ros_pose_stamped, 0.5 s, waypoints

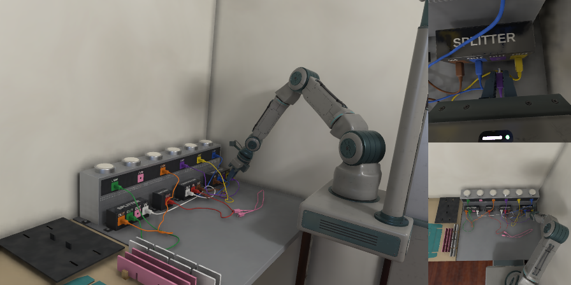R 651 -188 40, 48 0 -88, 0 -100 0, 12. Camera -154 1229 573, 53 -82 -22, -83 -55 8
pose: {position: {x: 0.6515, y: -0.1882, z: 0.0401}, orientation: {x: 0.969, y: 0.001, z: 0.247, w: 0.001}}
gripper: {position: 0.0119}

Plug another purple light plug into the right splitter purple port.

pose: {position: {x: 0.6791, y: -0.1885, z: 0.0400}, orientation: {x: 0.967, y: 0.000, z: 0.253, w: 0.002}}
gripper: {position: 0.0000}
